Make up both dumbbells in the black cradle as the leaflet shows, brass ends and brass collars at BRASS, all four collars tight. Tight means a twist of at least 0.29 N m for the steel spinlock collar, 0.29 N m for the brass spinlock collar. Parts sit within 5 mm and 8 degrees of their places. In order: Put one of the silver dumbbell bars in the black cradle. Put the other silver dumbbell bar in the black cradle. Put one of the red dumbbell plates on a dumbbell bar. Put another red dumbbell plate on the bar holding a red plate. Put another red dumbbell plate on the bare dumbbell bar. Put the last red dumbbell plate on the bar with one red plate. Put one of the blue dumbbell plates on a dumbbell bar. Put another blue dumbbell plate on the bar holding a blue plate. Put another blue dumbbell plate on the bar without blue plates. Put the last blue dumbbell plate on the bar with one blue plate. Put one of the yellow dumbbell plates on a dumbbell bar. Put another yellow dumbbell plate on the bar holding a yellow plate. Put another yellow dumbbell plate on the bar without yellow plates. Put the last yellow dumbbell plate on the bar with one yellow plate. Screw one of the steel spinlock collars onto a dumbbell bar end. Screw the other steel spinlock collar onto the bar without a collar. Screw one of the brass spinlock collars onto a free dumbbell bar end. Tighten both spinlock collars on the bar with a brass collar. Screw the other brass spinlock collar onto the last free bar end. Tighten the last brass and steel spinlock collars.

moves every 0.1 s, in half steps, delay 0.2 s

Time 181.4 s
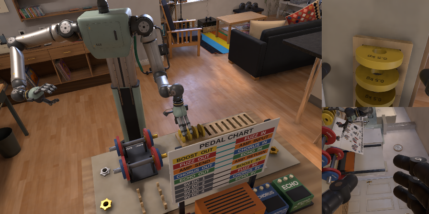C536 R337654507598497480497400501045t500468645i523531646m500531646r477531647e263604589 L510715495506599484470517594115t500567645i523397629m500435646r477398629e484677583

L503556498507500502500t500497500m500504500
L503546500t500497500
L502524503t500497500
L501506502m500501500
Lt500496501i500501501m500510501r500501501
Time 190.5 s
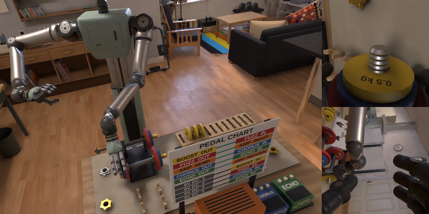C536 R337654507598497480497400501045t500468645i523531646m500531646r477531647e263604590 L429720428519581444475559577110t500567645i523400631m500439646r477401632e450659542

L496440528t500497500i500498498r500499499
L504424528t500497500
L516410531t500498500
L529404538
L551422549503500500500
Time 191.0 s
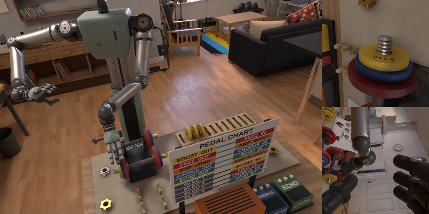C536 R337654507598497480497400501045t500468645i523531646m500531646r477531647e263604590 L428706434519581444475559577104t500562645i523399631m500440646r477398629e455662545

L571446562507500502500
L585474571507500502500
L591492571507500502500
L594500572508500501500
L592500570508498501500
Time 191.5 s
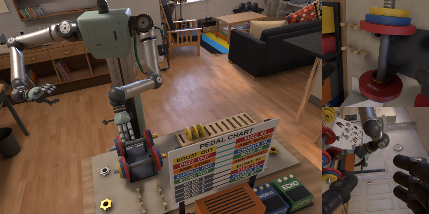C536 R337654507598497480497400501045t500468645i523531646m500531646r477531647e263604590 L444691449517583446474556579103t500561645i523399631m500440646r477398629e476665548

L592500570507498502500
L595502570507500502500
L595506570507500502500
L593510567508500501500
L595518563511498501500
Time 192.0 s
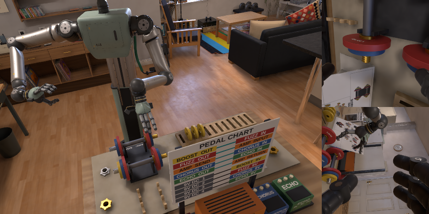C536 R337654507598497480497400501045t500468645i523531646m500531646r477531647e263604590 L466691466515586451473551582103t500561645i523399631m500440646r477398629e493670566

L594526559512498503500
L596534555515498503500
L595540550518500504500e469514529
L594546546519500505500e473508514
L593552544519500505500
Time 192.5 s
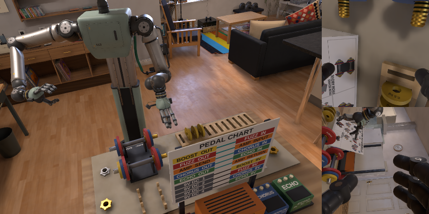C536 R337654507598497480497400501045t500468645i523531646m500531646r477531647e263604589 L493698485512592462472540587103t500561645i523399631m500440646r477398629e490676584

L592552543519500505500
L588550541518498504500
L569540533515498503500
L550528525511500501500
L528514514506500501500
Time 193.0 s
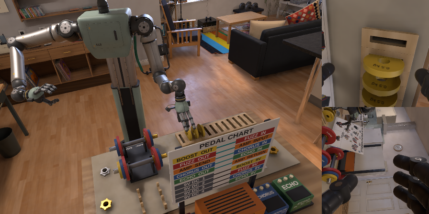C536 R337654507598497480497400501045t500468645i523531646m500531646r477531647e263604589 L516711496507597478470523592103t500561645i523399631m500440646r477398629e483678585

hold
hold
hold
hold
hold
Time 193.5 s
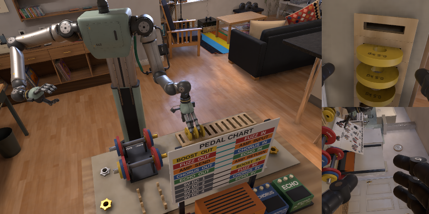C536 R337654507598497480497400501045t500468645i523531646m500531646r477531647e263604589 L521714499506598482470519593103t500561645i523399631m500440646r477398629e483678584

L503500500
L502500499
hold
L501500502
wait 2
L502518499507500502500t500498500i500498498m500503500
L502538496514500505500t500495501i500499499m500510501r500501501
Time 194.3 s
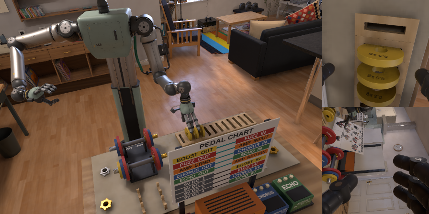C536 R337654507598497480497400501045t500468645i523531646m500531646r477531647e263604589 L521714498506598482470519593103t500561645i523399631m500440646r477398629e483678584

L504552495516500505500t500499500i500498498m500502500r500499500
L504558495514500505500t500498501m500504501r500500501
L502554496t500500499i500497497m500497500r500499500
L502544499
L501524502500500500500i500496497
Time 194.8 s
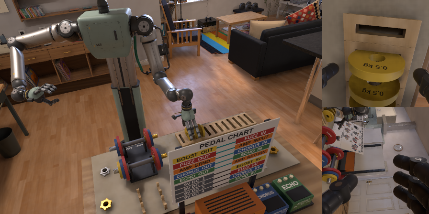C536 R337654506598497480497400500045t500468645i523531646m500531646r477531647e263604589 L521725497503600493469508595096t500559645i523400631m500445647r477397629e483677578

hold
Li500498498
hold
hold
hold
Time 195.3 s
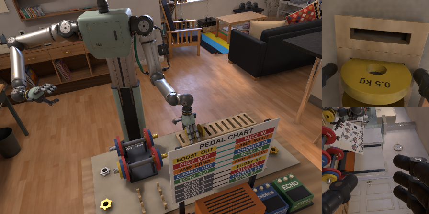C536 R337654507598497480497400501045t500468645i523531646m500531646r477531647e263604589 L521731497502600494469507595097t500558645i523397629m500444647r477397629e479677576

hold
Le493504508
hold
Lt500496501m500503500
L500500500t500493501m500506500e492500503
L500502500t500490500m500509500
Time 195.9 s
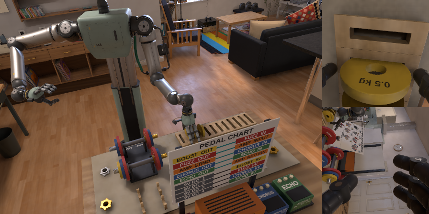C536 R337654507598497480497400501045t500468645i523531646m500531646r477531647e263604589 L521731497502600494469507595097t500558644i523397629m500444647r477397629e478677577

L501502502t500490500m500511500
L501502502m500511500
Lt500499501i500501501m500508500r500502501
L501502502t500488500i500506505m500523498r500505504
L501504502t500477499m500537493r500506505
Lt500474498i500506505m500538492r500506505
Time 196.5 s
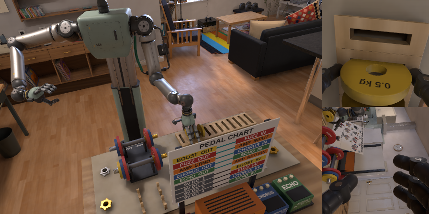C536 R337654507598497480497400501045t500468645i523531646m500531646r477531647e263604589 L521731497502600494469507595081t500551645i523398629m500453647r477398629e477677578

L502504503t500469496i500506505m500542490r500506505
L502498503i500506505r500507505
L502480503i500507505m500542489r500507504
L501460502r500507504
L500444500r500507504
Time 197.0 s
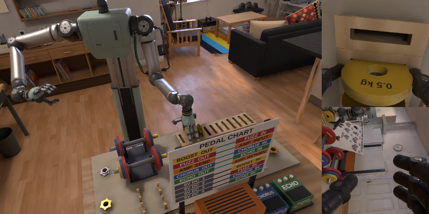C536 R337654507598497480497400501045t500468645i523531646m500531646r477531647e263604589 L521731497502600494469507595078t500550645i523406636m500455647r477407636e477677578

L488442497494500499500i500503502r500507504
L465452484486500495500i500504502r500507504
L441466470477500493500r500506503
L424476458471500492500r500505503
L416482454469500489500i500503502
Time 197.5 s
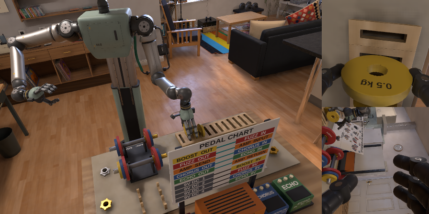C536 R337653507598497480497400501045t500468645i523531646m500531646r477531647e263604590 L519721496503600491469510595078t500550645i523412641m500455647r477416642e479678580

L415482452466500489500i500504502r500502501
L422486455466500489500
L433488453467500490500
L452496441471500492500
L473504422481500495500i500502501
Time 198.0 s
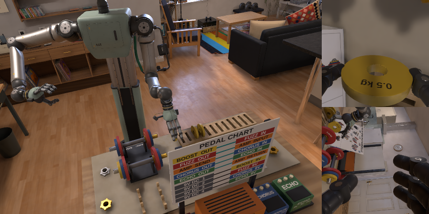C536 R337654507598497480497400500045t500468645i523531646m500531646r477531647e263604589 L496716481513591461472541587078t500550645i523419644m500455647r477422645e468680587

L491512411489500496500
L509516407490500497500e480482422
L519516420e483482429
L515510441494500499500
L513504465
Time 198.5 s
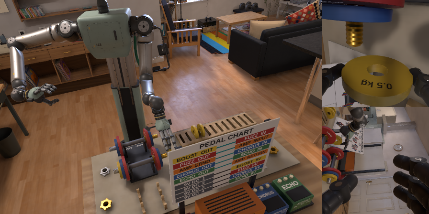C536 R337654506598497480497400500045t500468645i523531646m500531646r477531647e263604589 L490718459518583446474556578078t500551645i523421645m500456647r477423645e459677576

L506498488
hold
hold
hold
L497496500499500498500
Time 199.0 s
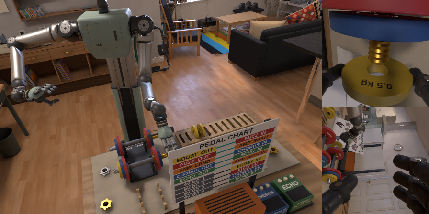C536 R337654507598497480497400501045t500468645i523531646m500531646r477531647e263604590 L492720450518581445474558577078t500551645i523421645m500456647r477423645e458675568

L492496499499498498500
L489496499
L490496500
L490496500
L490496500
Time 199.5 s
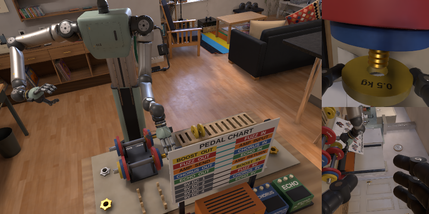C536 R337654506598497480497400500045t500468645i523531646m500531646r477531647e263604590 L490720449519581444474559577078t500551645i523421645m500456647r477423645e458675568

L490496497
L488496497
L479496496
L472494494
L468494492
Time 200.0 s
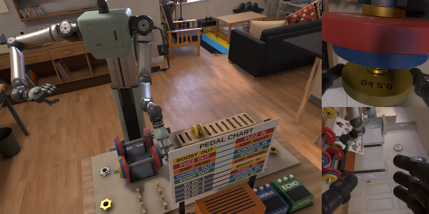C536 R337654507598497480497400500045t500468645i523531646m500531646r477531647e263604590 L487721448519581444474559577078t500551645i523421645m500456647r477423645e458675567

L471496492
L483496498
hold
hold
hold
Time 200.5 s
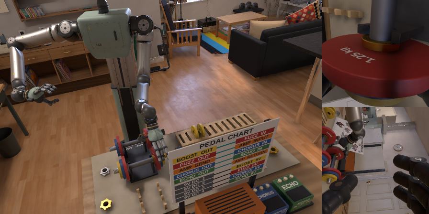C536 R337654506598497480497400500045t500468645i523531646m500531646r477531647e263604590 L480720446520581444474559577078t500551645i523421645m500456647r477423645e456674565

L498498501t500477498m500532494
Lt500492500m500511499
L500496503t500501500m500500501
Lm500499500
Lm500499500
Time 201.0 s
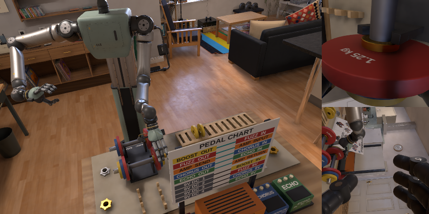C536 R337654507598497480497400501045t500468645i523531646m500531646r477531647e263604590 L480720446520581444474559577080t500552645i523421645m500455647r477423645e456674565

Lt500500501
Lt500502501m500497500
Lt500507500i500492496m500491499r500492496
Lt500512499i500486492m500483499r500485491
Lt500514499i500486492m500485499r500481488
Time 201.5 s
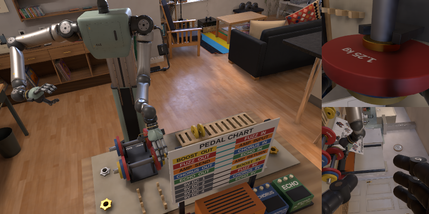C536 R337654507598497480497400501045t500468645i523531646m500531646r477531647e263604590 L480720446520581444474559576084t500555646i523421645m500453647r477423645e456674565

Lt500510499i500489492m500494500r500484490
Lt500502499i500491493r500489492
Lt500497500i500492494m500502500r500494495
Lt500496500i500494495
Lt500496500i500497497m500501500r500498498
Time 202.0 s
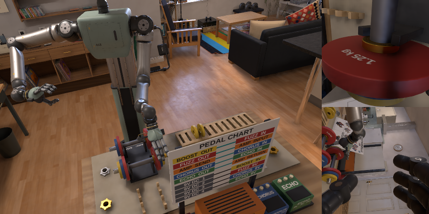C536 R337654507598497480497400501045t500468645i523531646m500531646r477531647e263604590 L479720446519581444474559577112t500568645i523403634m500439646r477400632e456674565

Lt500497500i500498498
Lt500497500i500496497
Li500497498
L504496505i500498498
L512488516
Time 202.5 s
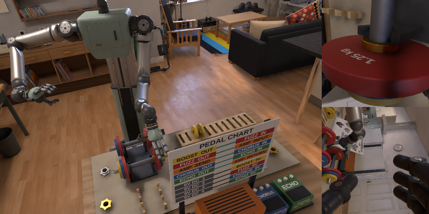C536 R337654507598497480497400501045t500468645i523531646m500531646r477531647e263604590 L480720446519581444474559577105t500562645i523399630m500440646r477398629e456674565

L519478528i500499499
L516466543i500497497
L507456561i500497497
L506454576504500502500
L513460586511500504500i500497497
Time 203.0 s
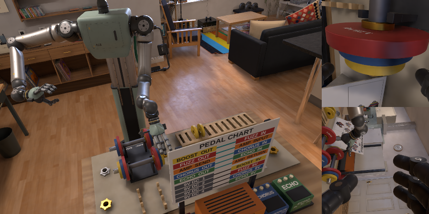C536 R337654507598497480497400501045t500468645i523531646m500531646r477531647e263604590 L482715453519581444474559577104t500561645i523399631m500440646r477398629e457676570

L527472590522502508500
L542486589531502511500
L558496587535502513500
L571504582534500511500
L581508571525500509500
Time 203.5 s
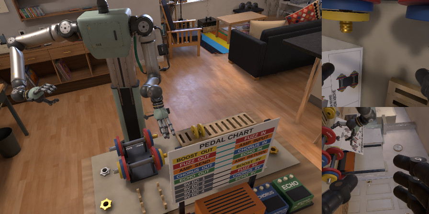C536 R337654507598497480497400501045t500468645i523531646m500531646r477531647e263604589 L488707476514590459472544586104t500561645i523400631m500440646r477398629e474679581

L589510562518500506500
L593516554514500505500
L600518544510500503500
L602520540508500501500
L595518538508500501500
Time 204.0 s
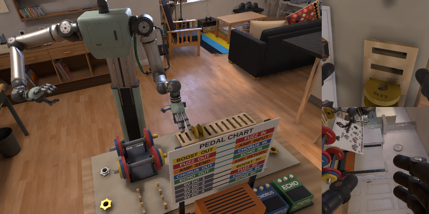C536 R337654507598497480497400501045t500468645i523531646m500531646r477531647e263604589 L508709492508597475470526592104t500561645i523400631m500440646r477398629e482678585

L577514531508498501500
L556510523
L530504512502500499500
L509500505
hold
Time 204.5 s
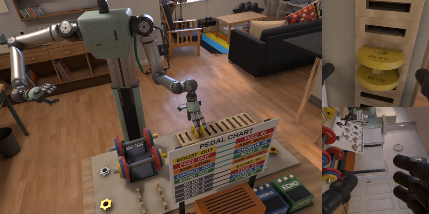C536 R337654507598497480497400501045t500468645i523531646m500531646r477531647e263604589 L531714501506598482469519593104t500561645i523400631m500440646r477398629e482678582

hold
L502518499507500502500t500499500i500498498m500503500
L502538496515500506500t500498500m500505501
L502552493516500505500t500489501i500500499m500517501r500503503
L502558493514500505500t500498500i500497497m500501500r500499500
